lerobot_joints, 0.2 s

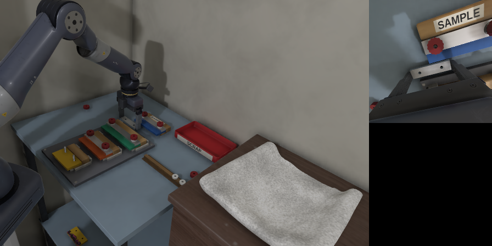R joints 23 58 66 0 56 10, 569 -218 16, 0 0 -100, -55 -83 0, 99. Torso joints 531. Camera -380 -543 652, 84 9 -53, 17 -98 10
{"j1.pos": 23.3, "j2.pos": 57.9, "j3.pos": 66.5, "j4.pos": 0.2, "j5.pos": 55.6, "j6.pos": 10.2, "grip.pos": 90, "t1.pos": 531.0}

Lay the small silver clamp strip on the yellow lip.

{"j1.pos": 23.4, "j2.pos": 57.0, "j3.pos": 66.5, "j4.pos": 0.2, "j5.pos": 56.6, "j6.pos": 10.1, "grip.pos": 81, "t1.pos": 531.0}
